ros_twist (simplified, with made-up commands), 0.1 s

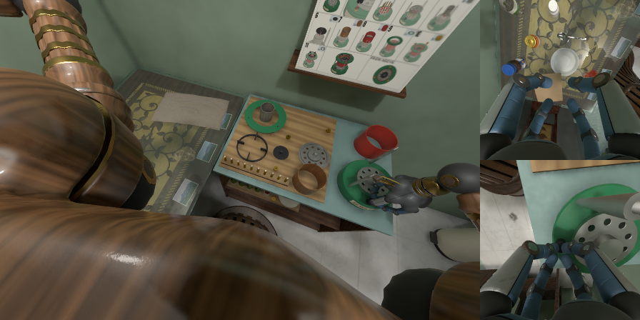R 425 -467 876, -1 -1 -100, 66 -75 0, 15, tips 0 -16 179, 17 0 180, -2 18 180, -18 -2 180. L -7 733 1211, 0 0 -100, 88 -47 0, 50, tips 0 35 179, 35 0 178, 0 -35 178, -34 0 178. Base. Camera 89 23 1556, 39 16 -91, 37 -93 0

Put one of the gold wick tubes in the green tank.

right_twist: {linear: {x: 0.000, y: 0.000, z: 0.000}, angular: {x: 0.00, y: 0.00, z: 0.00}}
right_gripper: {position: 0.012}
right_thumb: {thumb_x: 0.000, thumb_y: 0.000, thumb_z: 0.000}
right_index: {index_x: 0.000, index_y: 0.000, index_z: 0.000}
right_middle: {middle_x: 0.012, middle_y: -0.006, middle_z: -0.008}
right_ring: {ring_x: 0.000, ring_y: 0.000, ring_z: 0.000}
left_twist: {linear: {x: 0.000, y: 0.000, z: 0.000}, angular: {x: 0.00, y: 0.00, z: 0.00}}
left_gripper: {position: 0.051}
left_thumb: {thumb_x: 0.000, thumb_y: 0.000, thumb_z: 0.000}
left_index: {index_x: 0.000, index_y: 0.000, index_z: 0.000}
left_middle: {middle_x: 0.000, middle_y: 0.000, middle_z: 0.000}
left_ring: {ring_x: 0.000, ring_y: 0.000, ring_z: 0.000}
cmd_vel: {linear: {x: 0.000, y: 0.000}, angular: {z: 0.00}}
